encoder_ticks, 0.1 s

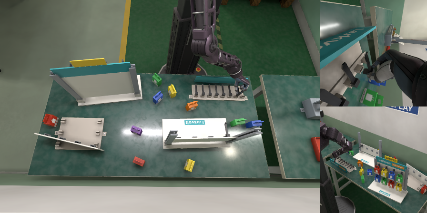R joints 41 5 -114 69 -26 -48 51, 422 92 65, 64 -21 -73, 31 95 0, 2, tips 13 29 104, 14 51 105, 6 37 57, -8 34 51, -18 34 46. Torso joints 824. Base. Camera 659 -509 920, -32 14 -94, 30 95 4
2518,2110,747,2831,1751,1503,2633,2,13,29,104,14,51,105,6,37,57,-8,34,51,-18,34,46,824,0,0,2048

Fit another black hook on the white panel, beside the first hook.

2561,2179,755,2942,1780,1483,2595,0,15,51,95,17,29,95,6,37,55,-8,34,50,-18,34,45,823,0,0,2048
